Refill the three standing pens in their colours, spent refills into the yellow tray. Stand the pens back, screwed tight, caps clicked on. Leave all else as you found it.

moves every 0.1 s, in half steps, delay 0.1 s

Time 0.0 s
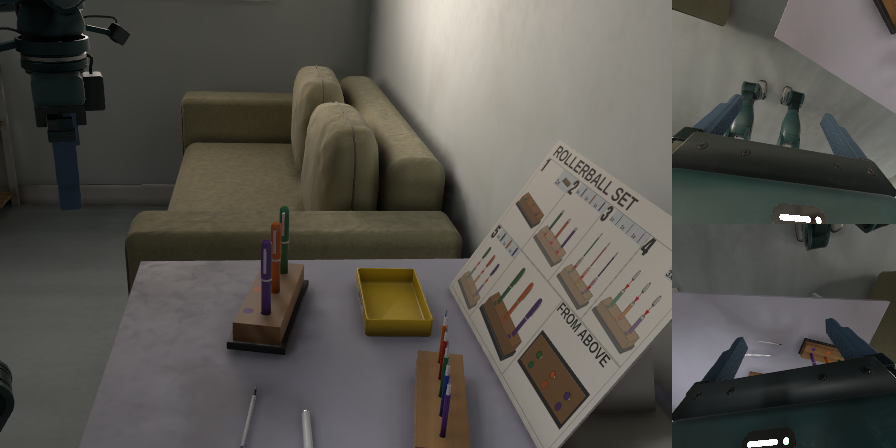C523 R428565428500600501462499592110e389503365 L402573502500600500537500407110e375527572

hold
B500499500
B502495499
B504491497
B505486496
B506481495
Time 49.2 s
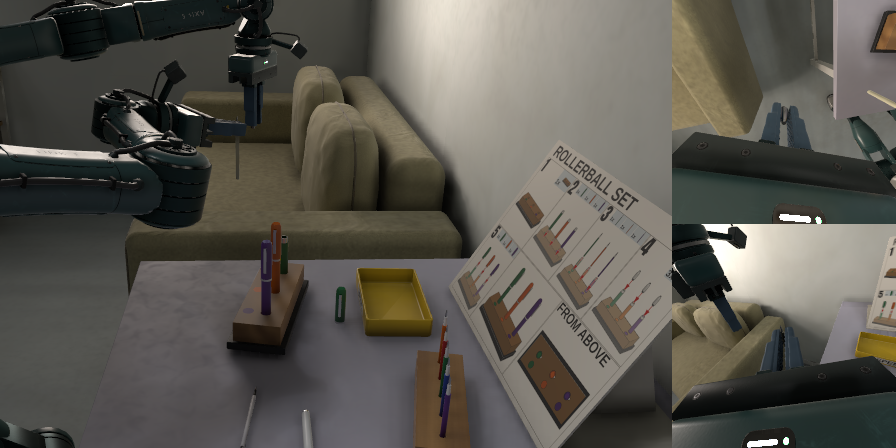C523 R454574539572520567568500427006e453565442 L455583575500600500473500404011e382540548

B498519578
B498519576
B499518571
B499516564
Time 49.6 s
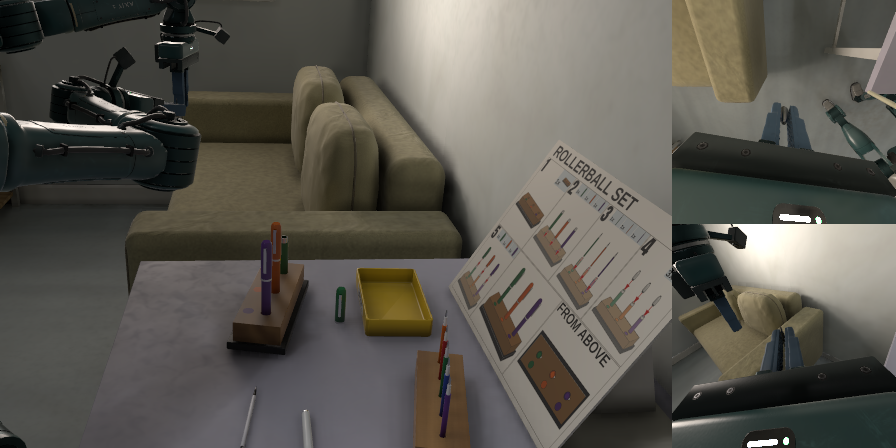C523 R422574565555520581583500444006e443565469 L414583599500600500495500400011e350540556

B499513555
L501500499501500501500 B499511545
B500508534
B500506522
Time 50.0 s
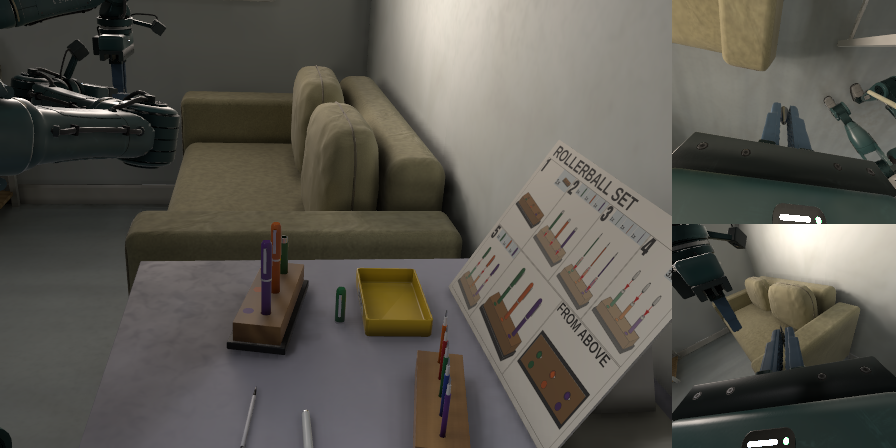C523 R397574577542520589590500457006e434565484 L384583610500600500511500401011e330540558

B500502509
hold
hold
hold
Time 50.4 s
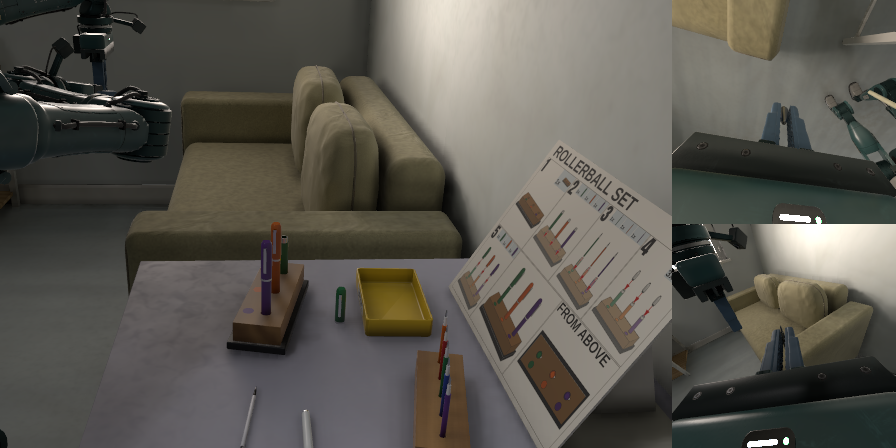C523 R393574579539520590592500460006e433565486 L379583611500600500513500401011e328540558

hold
hold
hold
R524506485500508507500
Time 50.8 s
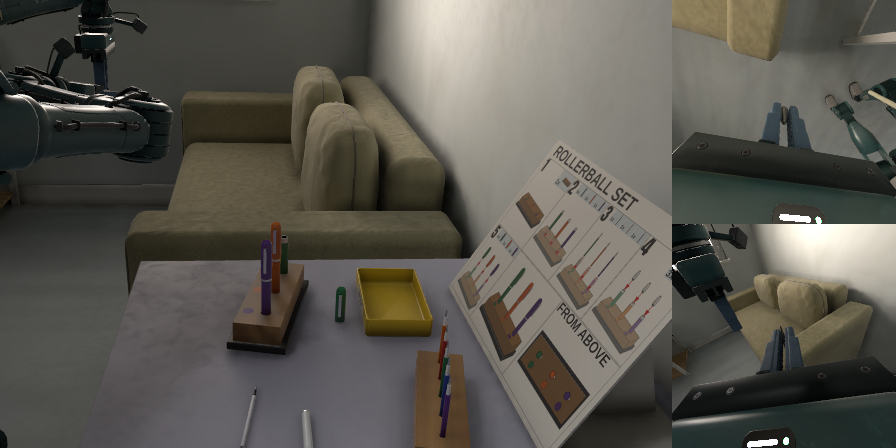C523 R393574579539520590592500460006e433565486 L379583611500600500513500401011e328540558

R552514469499516516500
R575520454497522522500
R585522447498526527500
R590524443498530527500
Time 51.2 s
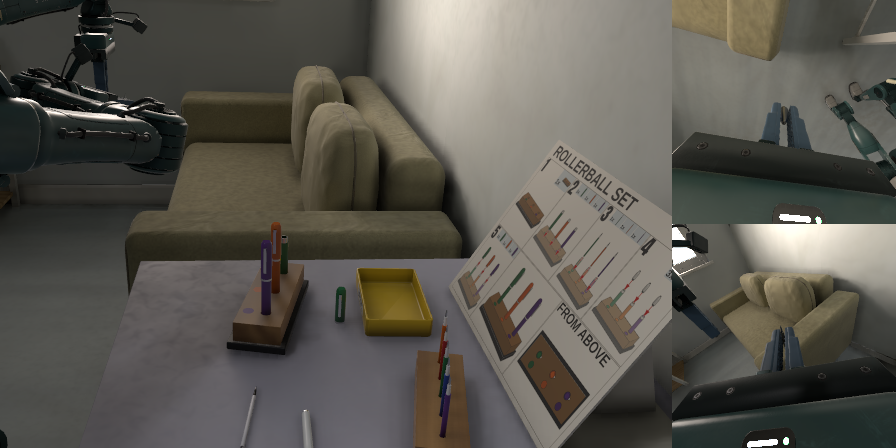C523 R407577570548527583584513447006e441569480 L379583612500600500513500401011e328540558

R593526443498530527500
R593524443498530527500
R591524442498530527500
R589526441498530527500
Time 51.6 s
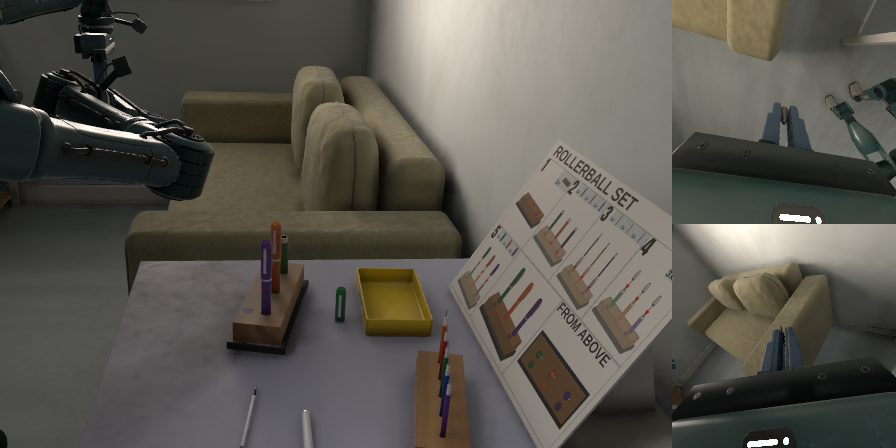C523 R426583558558540571567527430006e451574471 L379583612500600500513500401011e328540558

R587526443498530527500
R589526441499530528500
R587524443499530528500
R587524443496530528500
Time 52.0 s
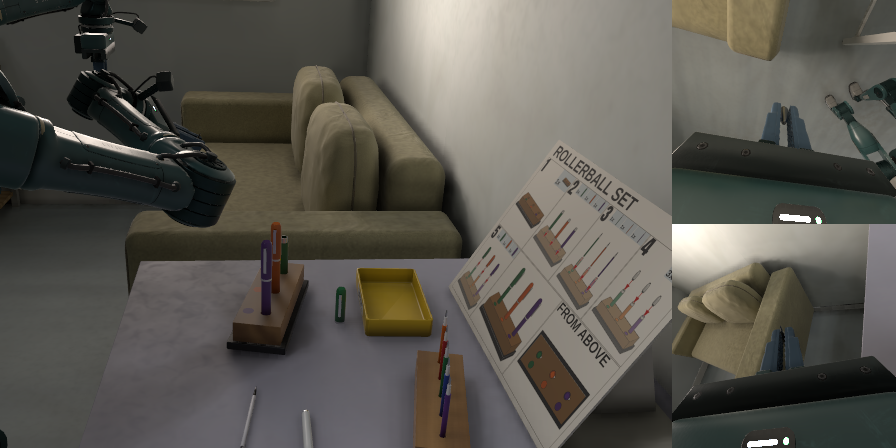C523 R445588546562553557544537418006e459578460 L379583612500600500513500401011e328540558

R587526443496530528500
R586526441498530527500
R586524441498528527500
R586524441498528527500
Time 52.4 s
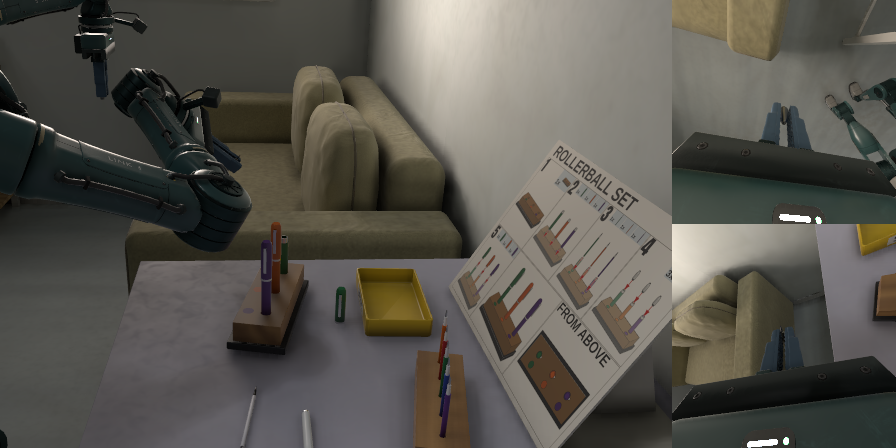C523 R463593534560567543517541411006e465581448 L379583612500600500513500401011e328540558

R584524442498530527500
R584524442498530527500
R584524442496530528500
R584524442496530528500
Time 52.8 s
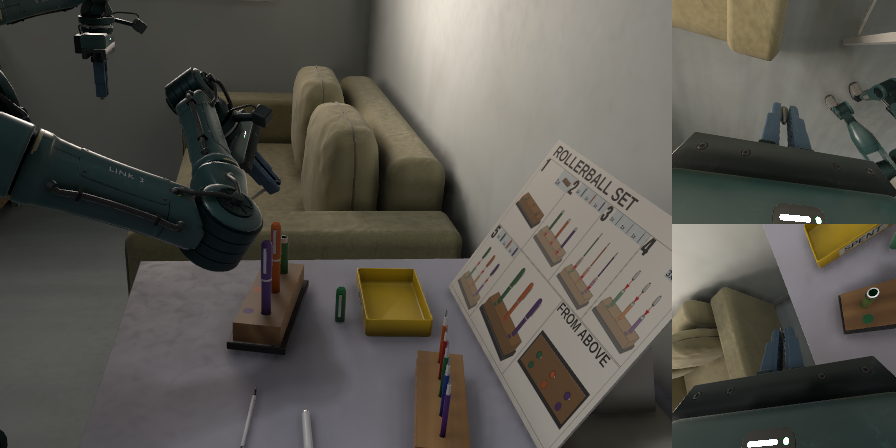C523 R482598522553580529489540409006e469581437 L379583612500600500513500401011e328540558

R583522443498530527500
R581522442498528527500
R581522442498528527500
R580522443498530527500
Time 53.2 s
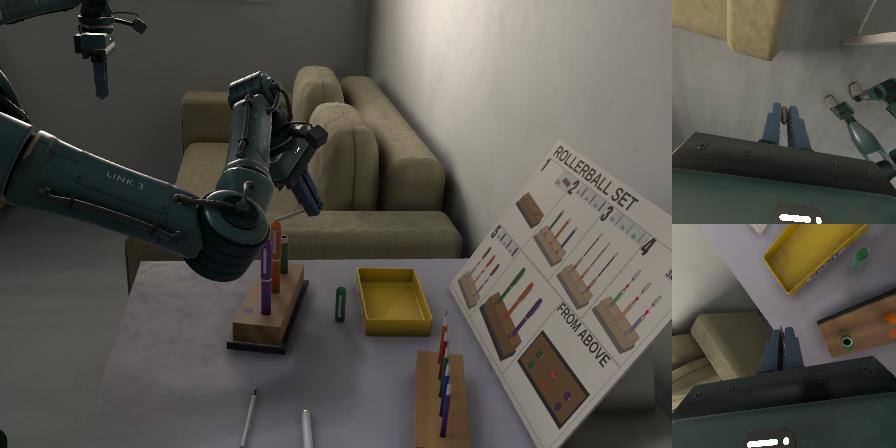C523 R499603510540590517463533413006e472579430 L379583612500600500513500401011e328540558

R581524445498530527500
R581522445498528527500
R580520443498528527500
R577522445496530525500
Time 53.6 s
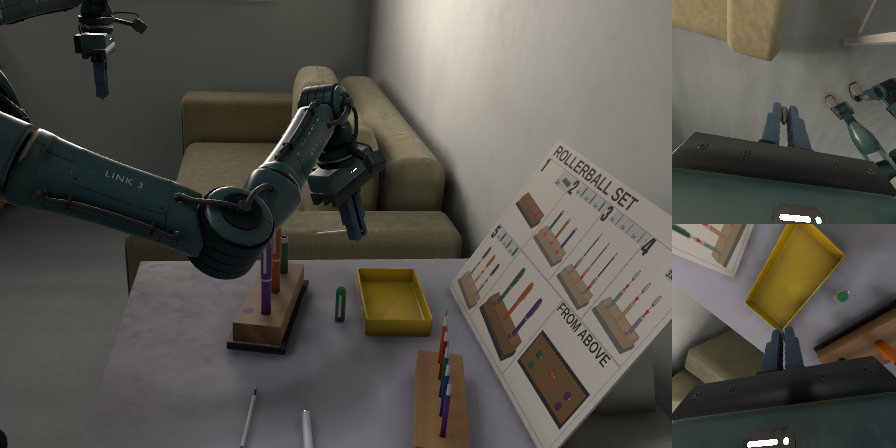C523 R517608499523597509440521423006e473576428 L379583612500600500513500401011e328540558

R572528449496530525500
R556542461498528527500
R538554471498528524500
R518554484497522520500
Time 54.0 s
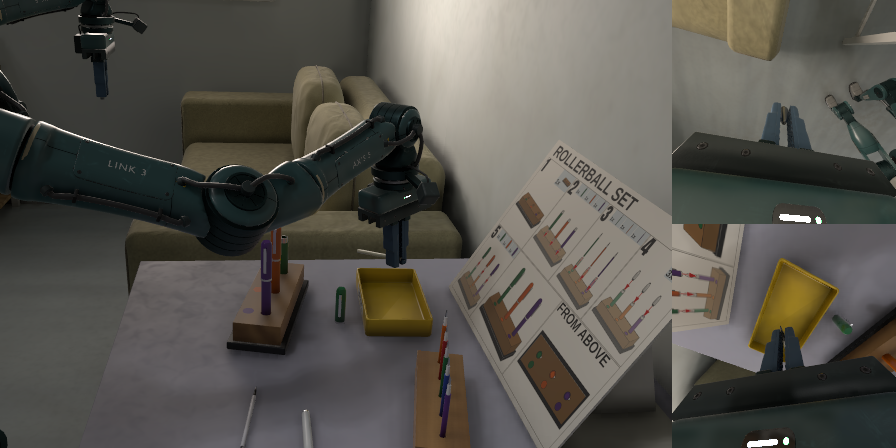C523 R529617490505600504422506437006e473572435 L379583612500600500513500401011e328540558

R507544492498516514500
R500526497
hold
hold
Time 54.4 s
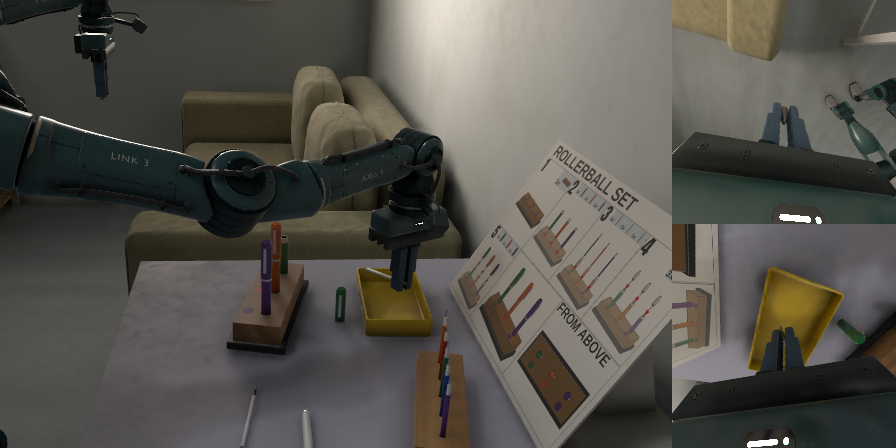C523 R530623490498600503418500443006e472570440 L379583612500600500513500401011e328540558

hold
R503520508
R504538512
R501542512
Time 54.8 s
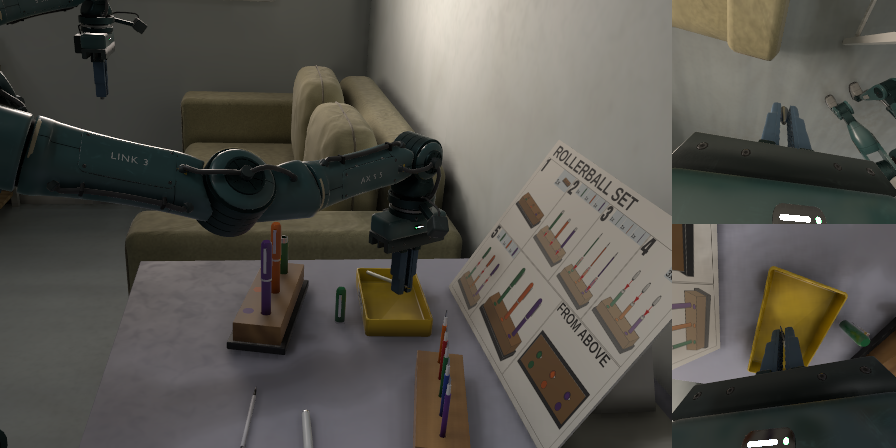C523 R530627491499600503418500443006e471570443 L379583611500600500513500401011e328540558

R501534504
R502522499
R502508499500500500514
hold
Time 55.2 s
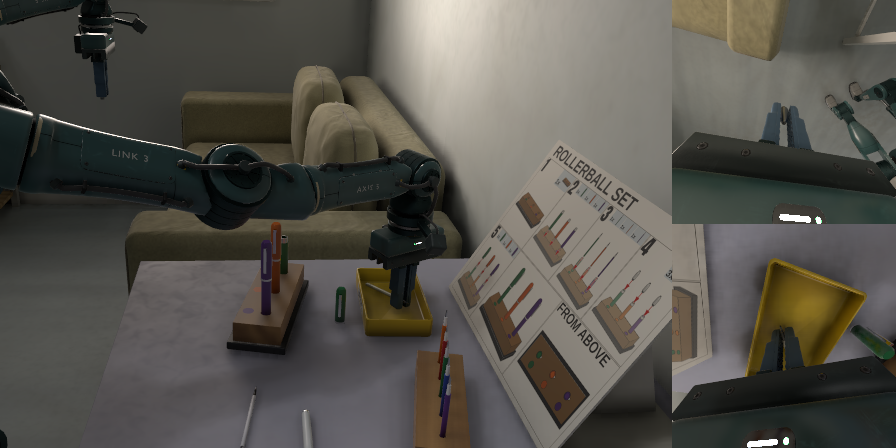C523 R530632491498600503418500443008e470570446 L379583612500600500513500401011e328540558

hold
hold
R500496500
R500472500500498500500
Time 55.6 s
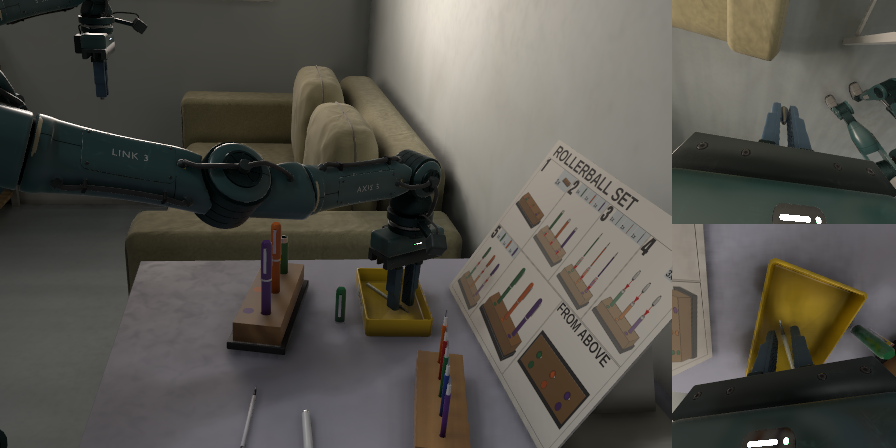C523 R530631491499600503418500443020e470570446 L379583612500600500513500401011e328540558

R501446502500492497500
R501436502501480494500
R501442502501468492500
R498450507502462489500
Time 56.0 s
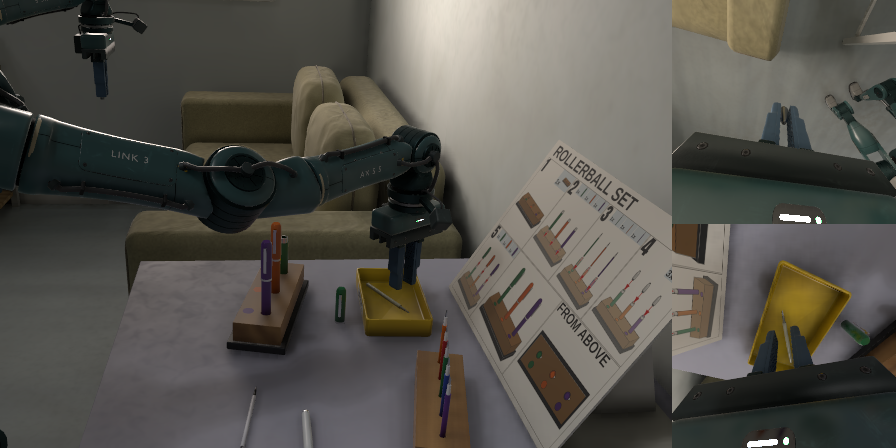C523 R531619492502600503427504432020e473570440 L379583612500600500513500401011e328540558

R492456513502462489500
R484466522502462489500
R476476528502462489500
R469484536500460487500
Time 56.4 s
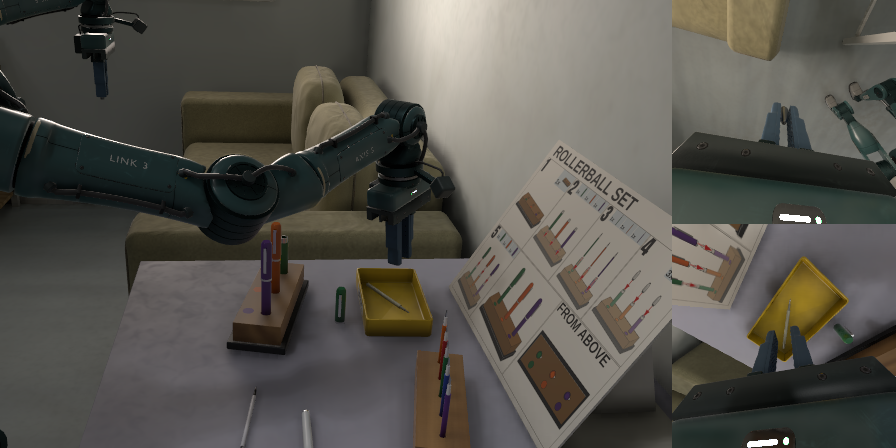C523 R527612496511599506449511415020e473571436 L379583612500600500513500401011e328540558

R465486541500462487500
R464488542500462490500
R465488541500462490500
R464488542502462489500e500500497
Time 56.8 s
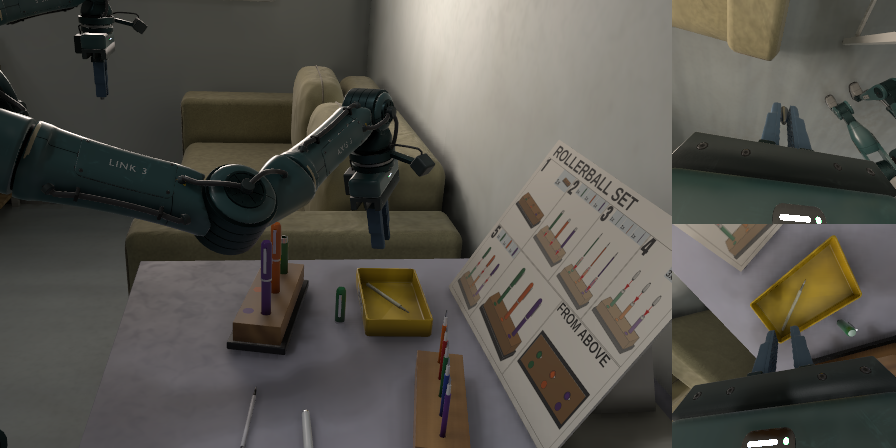C523 R520609504517598510476514404020e473573435 L379583612500600500513500401011e328540558

R464488542502462489500
R464488542502462489500
R464488542502462489500
R463488540502462489500
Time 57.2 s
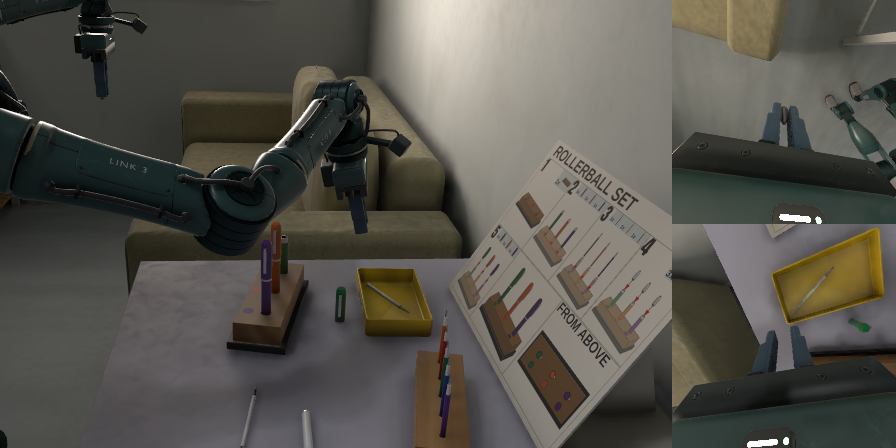C523 R512606513523596517505516401020e473574435 L379583612500600500513500401011e328540558

R462486543502462489500
R462488543502462489500
R462486543502462489500
R463486540502462489500
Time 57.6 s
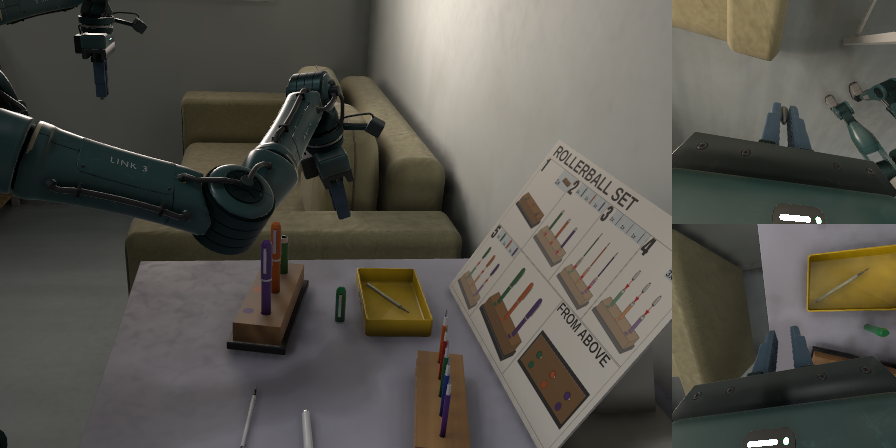C523 R504603521525593525533516407020e472574437 L379583612500600500513500401011e328540558

R462486543502460489500
R462488543500460490500
R461488541500462490500
R461486541502462489500
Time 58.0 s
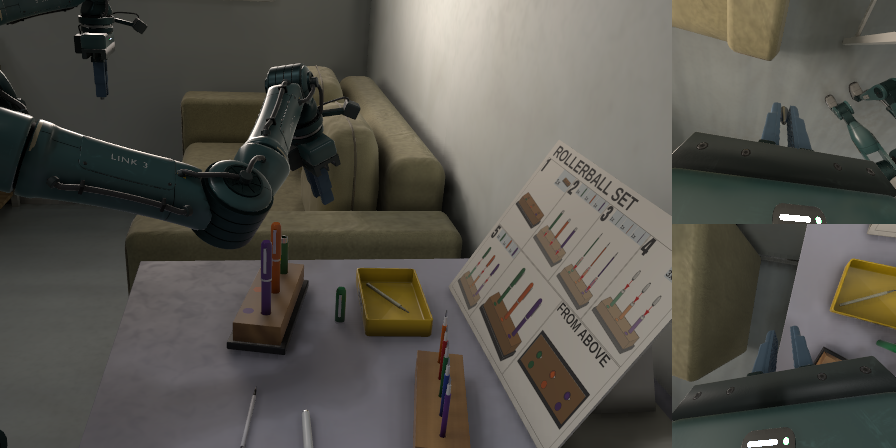C523 R495600530525591533559512420020e471573441 L379583612500600500513500401011e328540558

R461486541502462489500
R461488541500462487500
R461488541500462487500
R461488541502462489500
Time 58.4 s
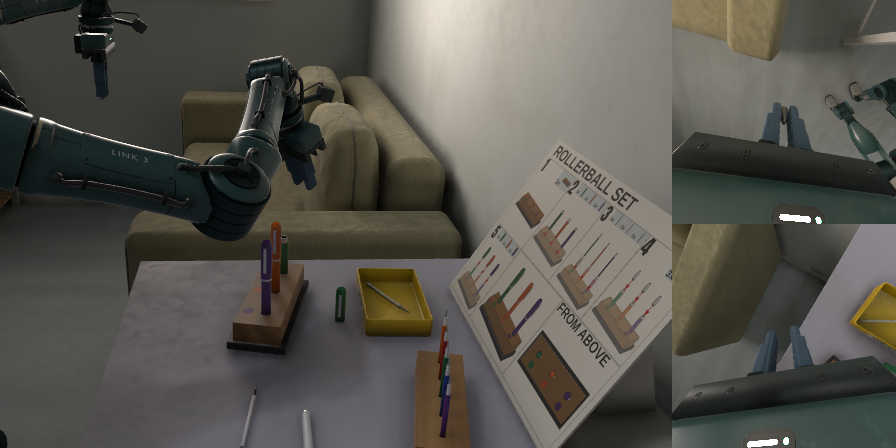C523 R487598539524589540580506440020e470572445 L379583612500600500513500401011e328540558

R463486540502464489500
R470490533501470492500
R477494522501480494500
R490498510500490497500
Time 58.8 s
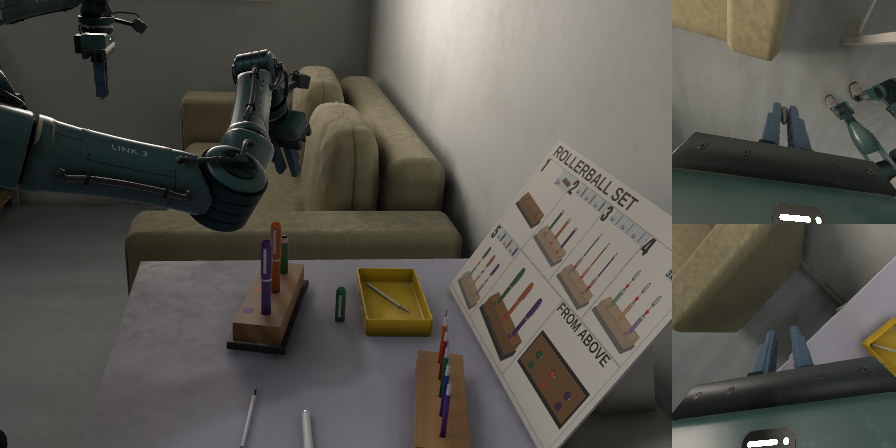C523 R480595545520587546591500459020e469571448 L379583612500600500513500401011e328540558

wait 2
R500500500
hold
B500499497
B500497488
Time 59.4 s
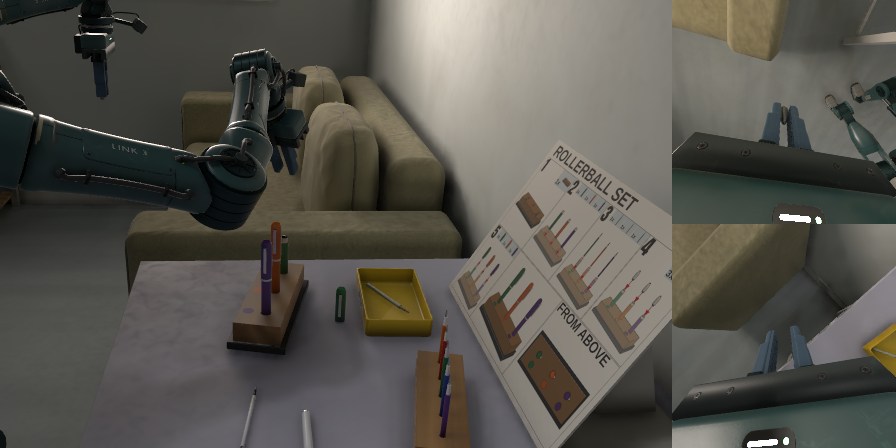C523 R480595546520586546592500460020e469571448 L380583611500600500513500401011e328540558

B500494476
B500491463
B500489452
B500487441
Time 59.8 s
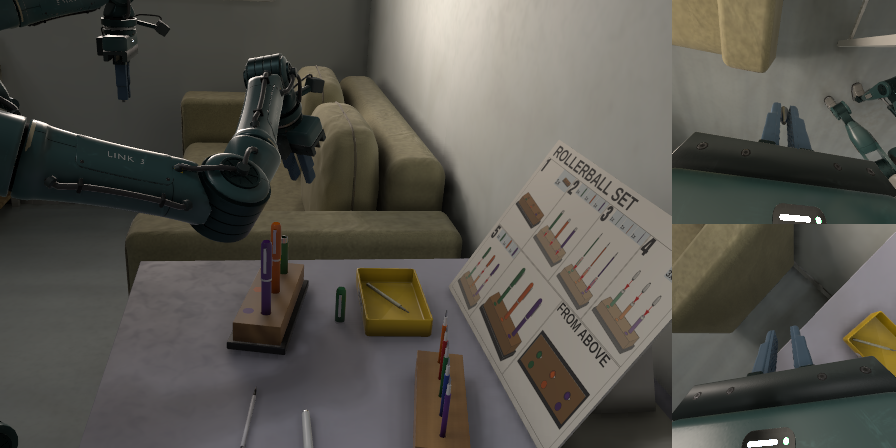C523 R493595530525586544587500451020e472571434 L399583605500600500503500400011e343540557

B499484433
B499482427
B499482423
B499482421
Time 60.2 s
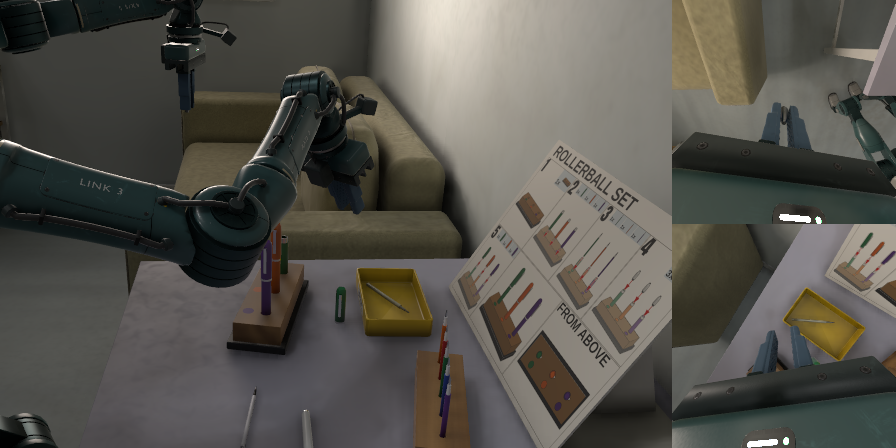C523 R514595493533586538575500434020e473571404 L438583586500600500482500402011e373540551

B499482422
B499482425
B499484430
B500486437
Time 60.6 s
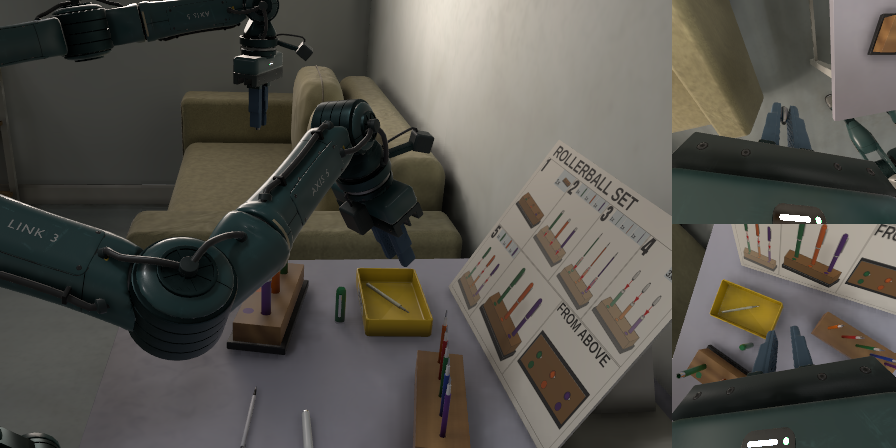C523 R527595450541586530559500419020e468571372 L474583558499600500461500408011e403540538

R499498502 B500488446
B500489456
B500492468
B500496481
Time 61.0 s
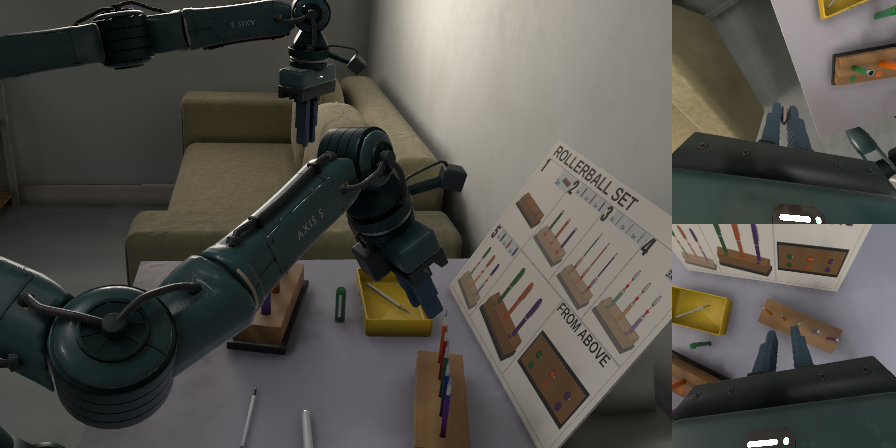C523 R531595423544586524547500412020e461571354 L493583537500600501449500414011e419540527

hold
hold
hold
hold
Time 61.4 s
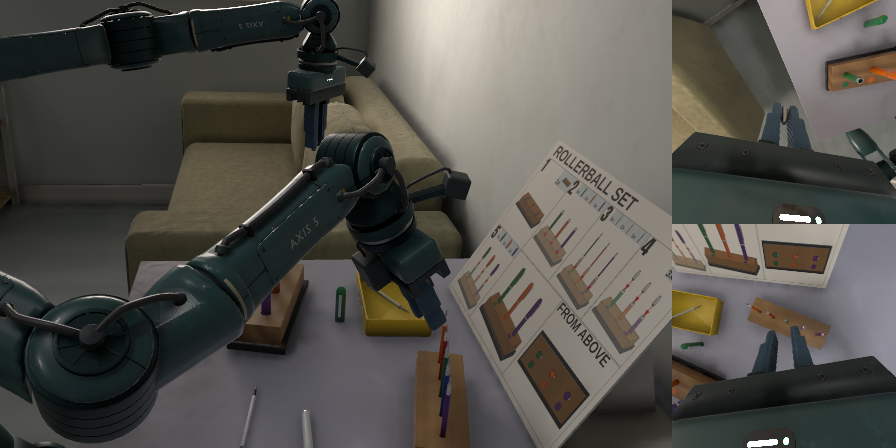C523 R531595421545586523546500411020e461571353 L494583536500600500448500415011e420540526

R500512494
R501524490
R501528488500502500500
R501520490
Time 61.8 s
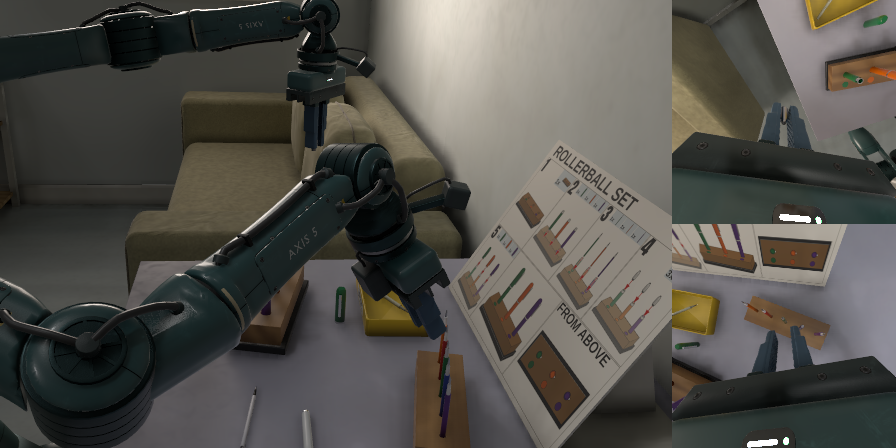C523 R531599420545586523546500411020e460573351 L494583535500600500448500415011e420540526

R500510494
hold
hold
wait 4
R515510512
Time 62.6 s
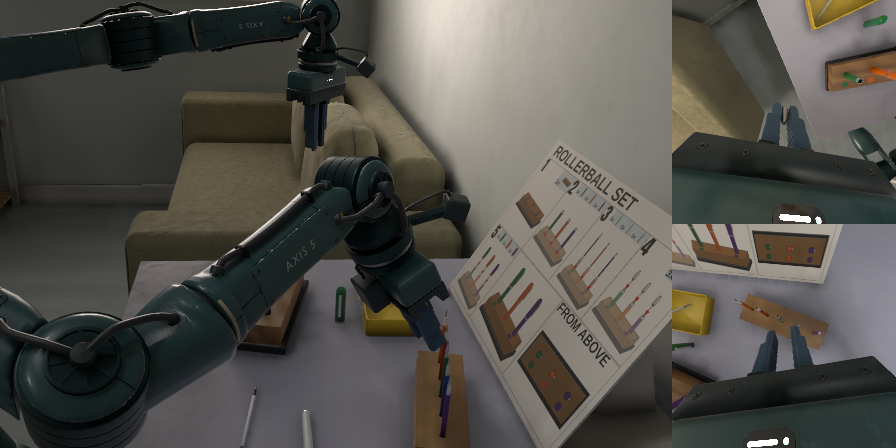C523 R531600419545586523545500411020e459574351 L494583535500600500448500415011e420540526

R531522522
R534536527
R530540522
R517536513
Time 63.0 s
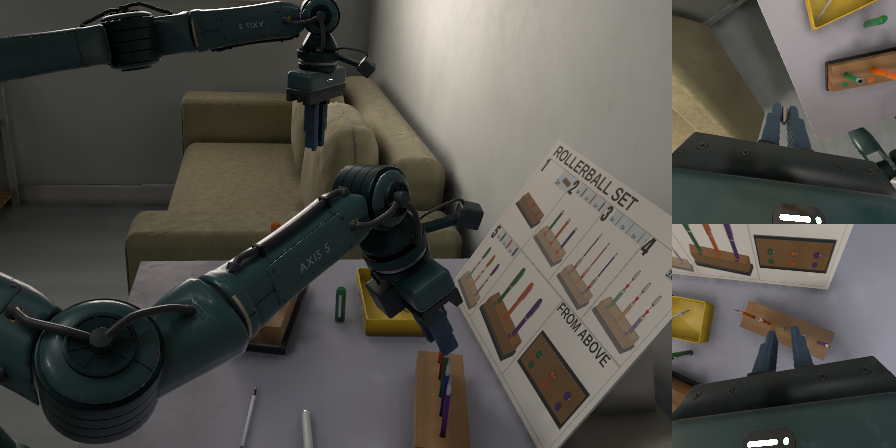C523 R537606423545587523545500411020e461574358 L494583535500600500448500415011e420540526

R507528506
R501516502
hold
R500500500
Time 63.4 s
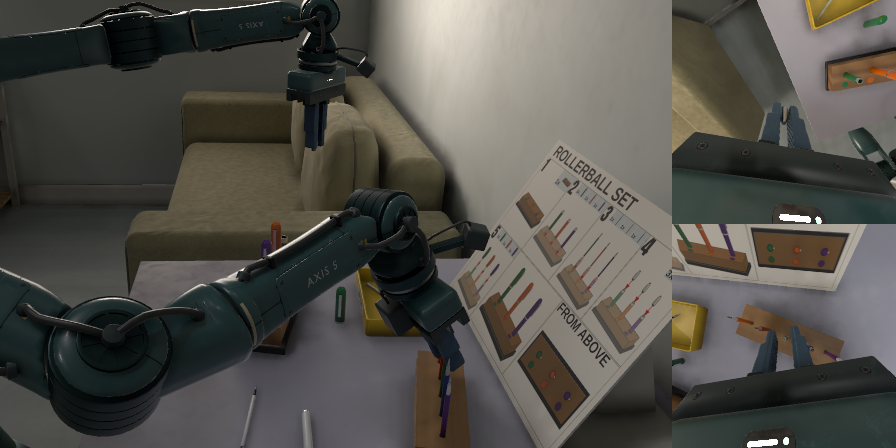C523 R538610425545586523545500411020e460575360 L494583535500600500448500415011e420540526

R500500500500500500487
hold
hold
hold
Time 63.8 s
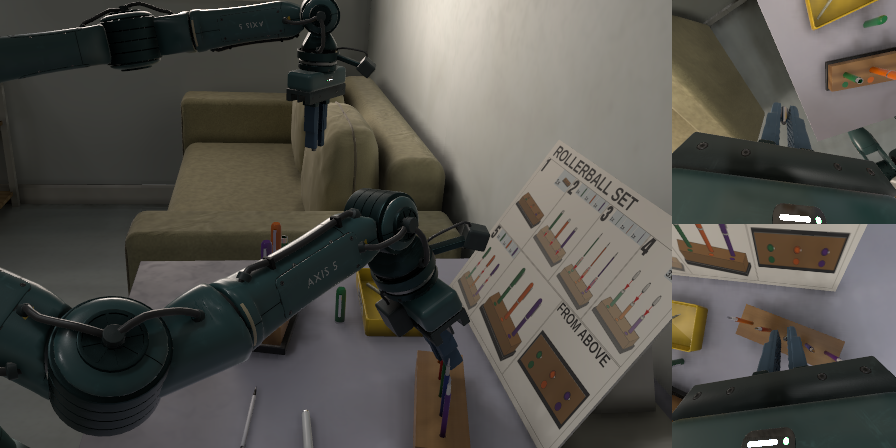C523 R538610425545586523545500411006e460575360 L494583535500600500448500415011e420540526

hold
hold
R500454500 L507500489
R497410503 L511500480500502500500
R483404525500498500500 L508498484
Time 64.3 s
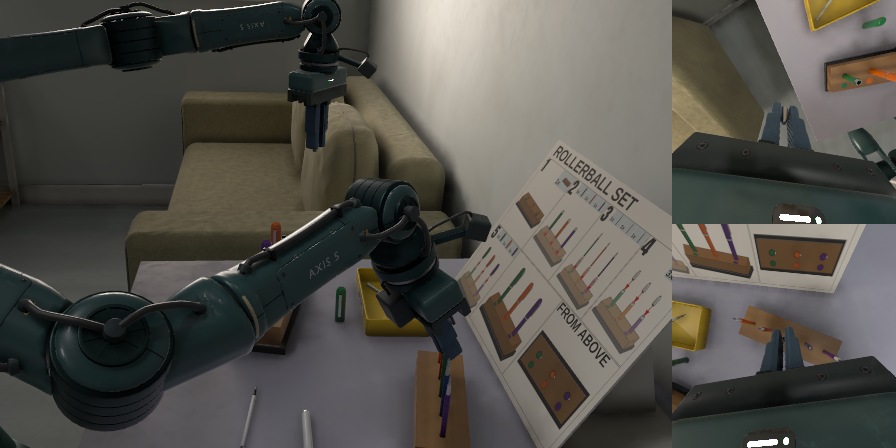C523 R538601425545586523545500411006e462572360 L495583533500600500447500415011e422540525

R464434551500496500500
R450456574500492500500
R444470581500492500500
R442476584500492500500
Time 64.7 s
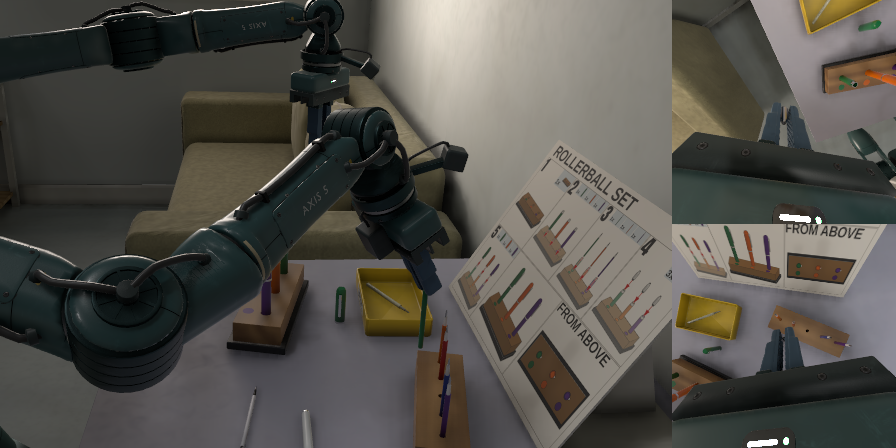C523 R528590438544586525549500413006e463568366 L495583533500600500447500415011e422540524

R439476586500492500500
R439476588500490500500
R439476588500490500500
R439476586500492500500
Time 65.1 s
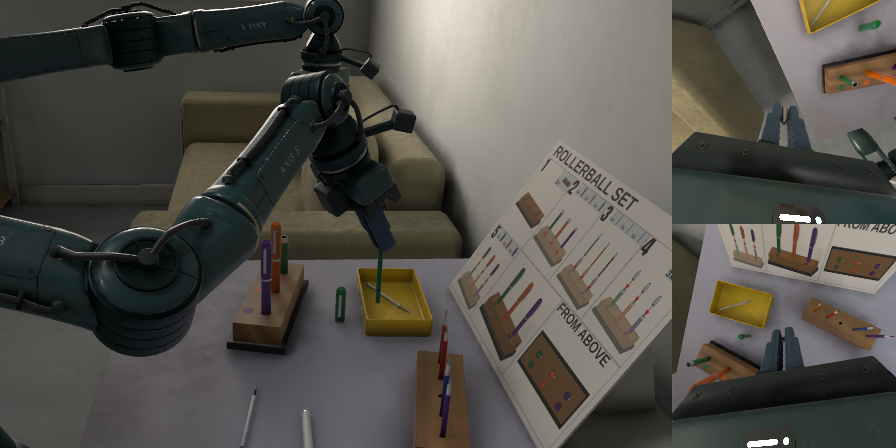C523 R515585456542586527555500416006e464566377 L495583533500600500447500415011e422540524

R442476584500492500500
R442478584500492500500
R441476586502492500500
R439476586502490500500
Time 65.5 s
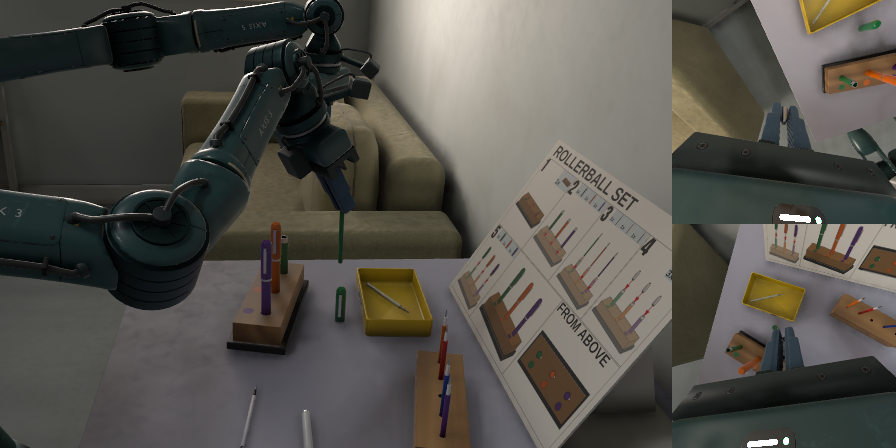C523 R502581474540586530560500420006e462563390 L495583533500600500447500415011e422540524

R439476586500490500500
R439476586500492500500
R442480582500492500500
R452504566500492500500
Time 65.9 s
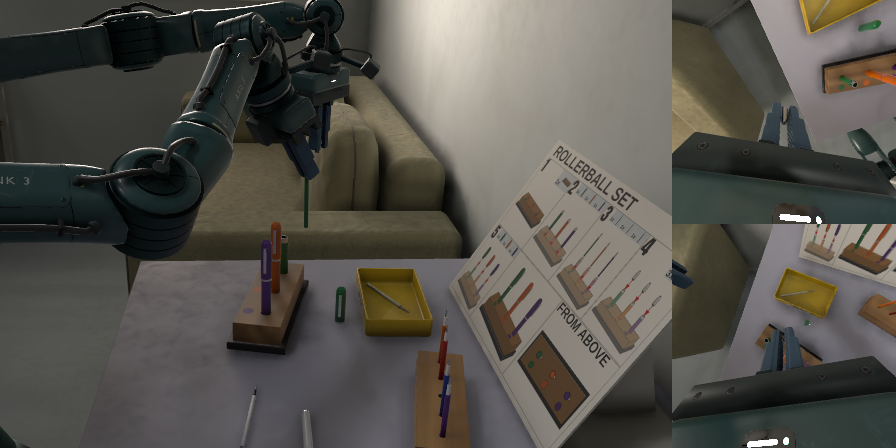C523 R489576492538587532565500424006e457557405 L495583533500600500447500415011e422540524

R467530547
R483544525
R494538509
R498522500
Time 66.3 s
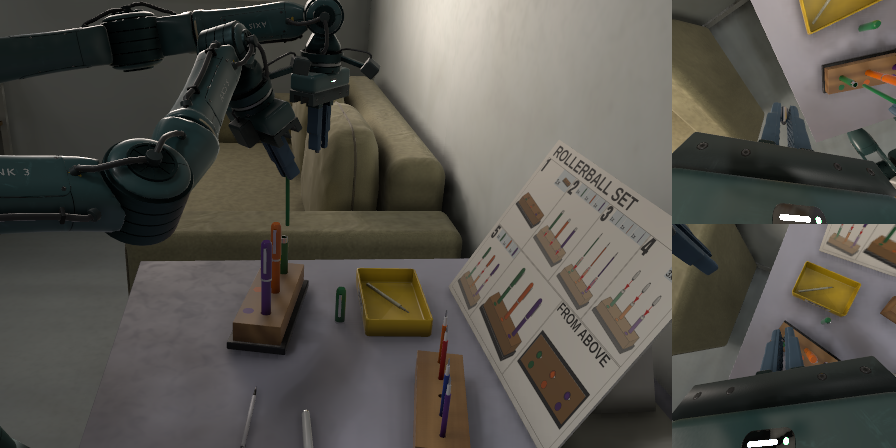C523 R484583498537587533566500425006e454560409 L495583533500600500447500415011e422540524

R500506498
hold
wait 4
R497506503
R497512505502500500500
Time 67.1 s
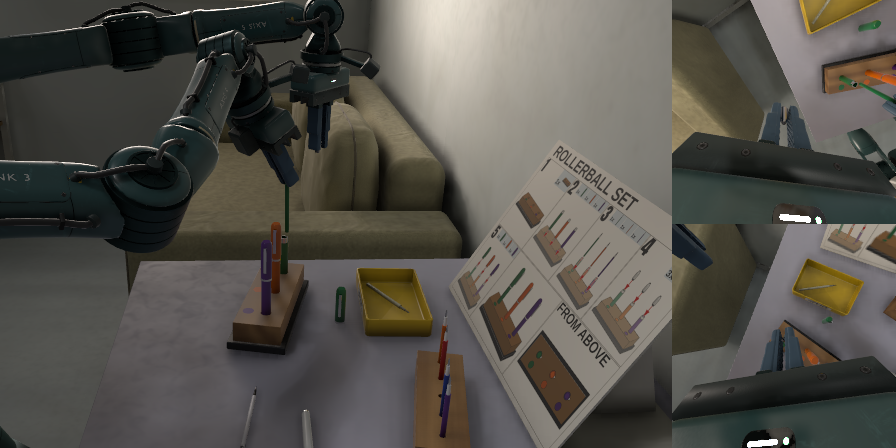C523 R484584498537587533566500425006e454561409 L495583533500600500447500415011e422540524

R497516505
R497516503
R498514501
R498510501
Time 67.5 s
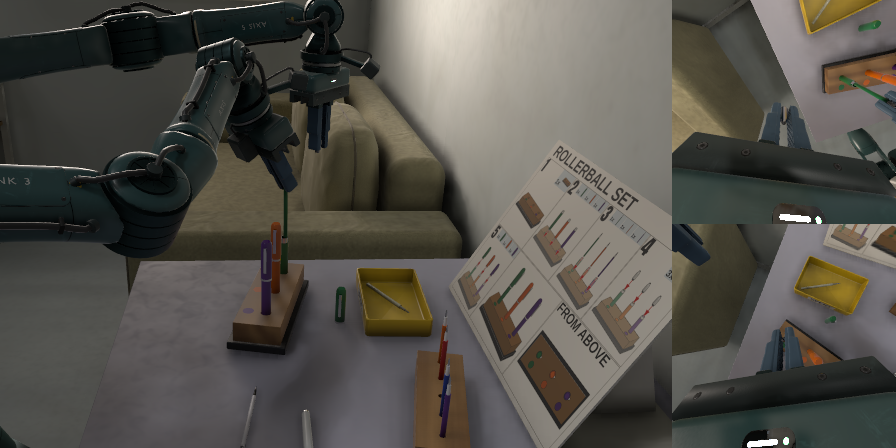C523 R484587499537586534566501425006e454563409 L495583533500600500447500415011e422540524

R500506500
hold
hold
hold
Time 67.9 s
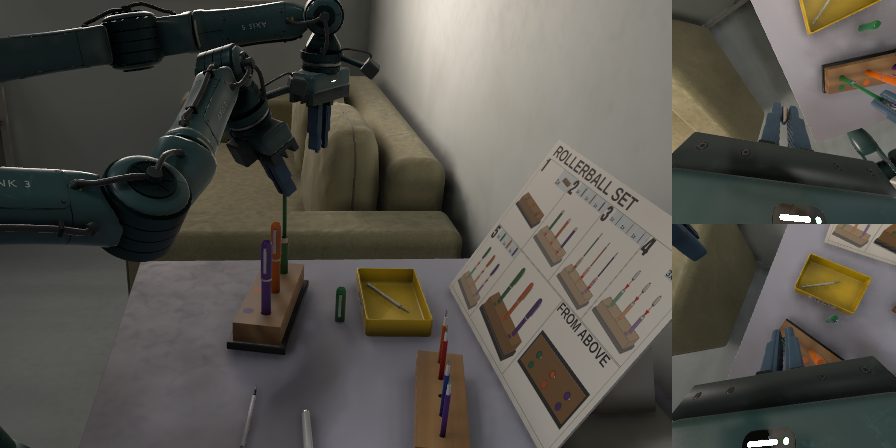C523 R484588499537586534566501425006e454563409 L495583533500600500447500415011e422540524

R500526500
R500552500
R500568500500498502500
R500566500
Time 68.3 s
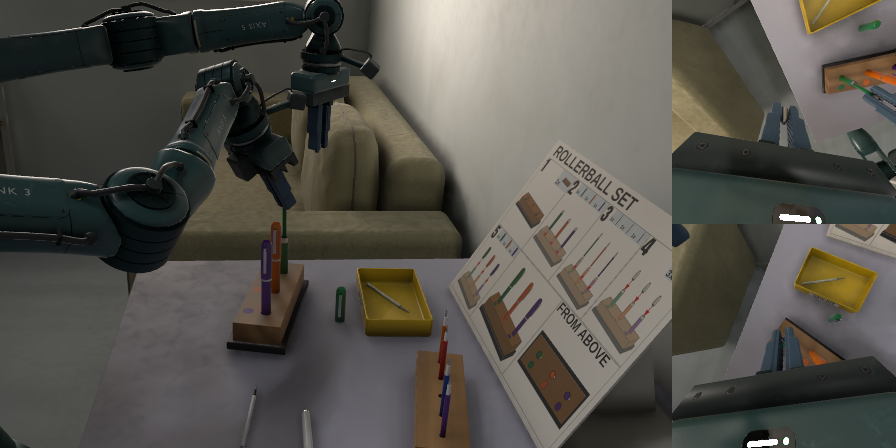C523 R484597499537587534567501425006e453568408 L496583533500600500447500415011e422540524

R500554498500500500500
R498534500
R498516500
hold
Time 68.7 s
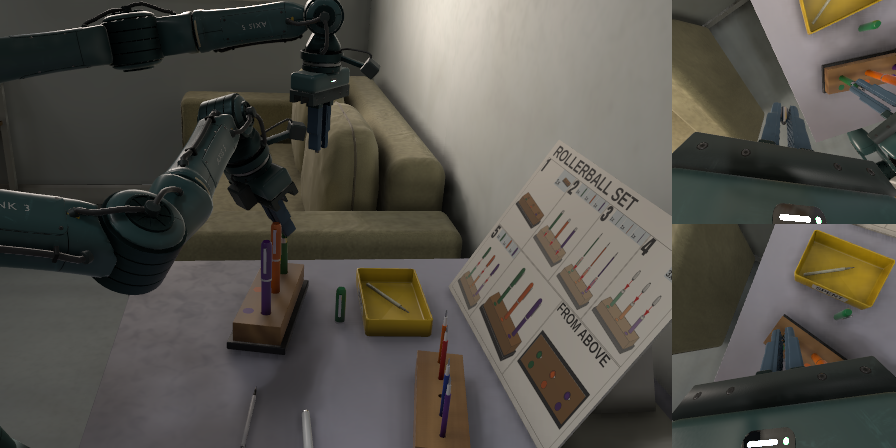C523 R484605499537587534567501425006e452572407 L495583533500600500447500415011e422540524

hold
hold
R500498500500500500521
hold
hold
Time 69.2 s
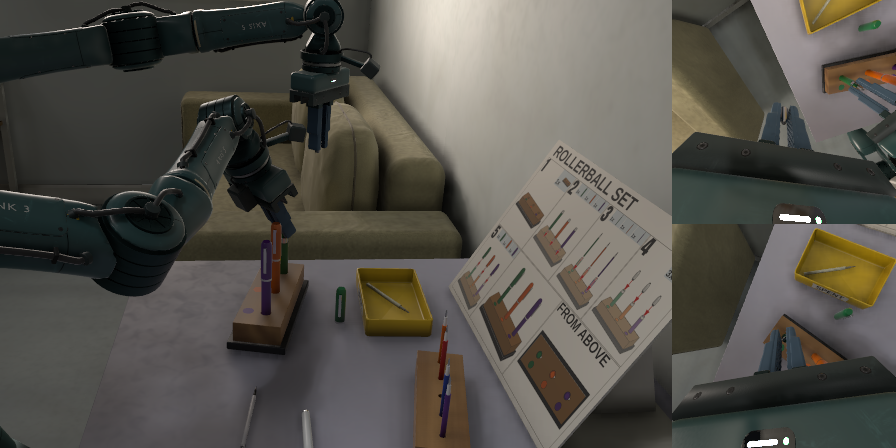C523 R484605499537587534567501425018e452572407 L495583533500600500447500415011e422540524

hold
hold
hold
R500502500503502495504
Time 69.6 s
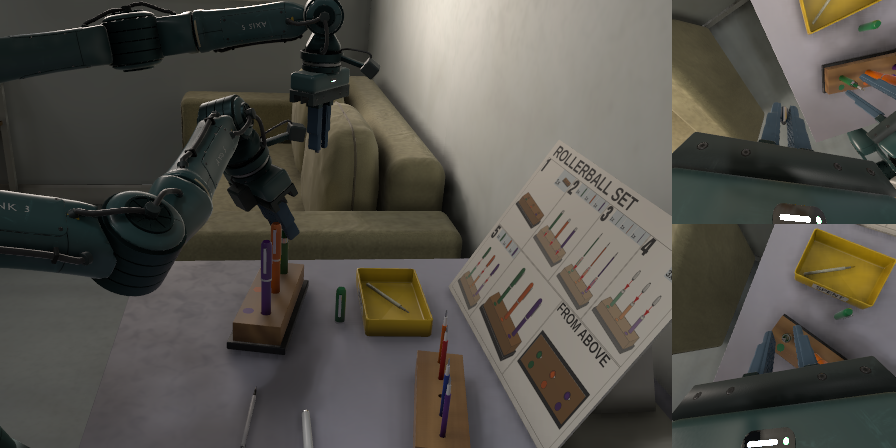C523 R484605499537587534567501425027e452572407 L495583533500600500447500415011e422540524

R502502500507506487500
R502504500514510479500
R502504500517512473500
R502506500520514470500 L496504484500502500500
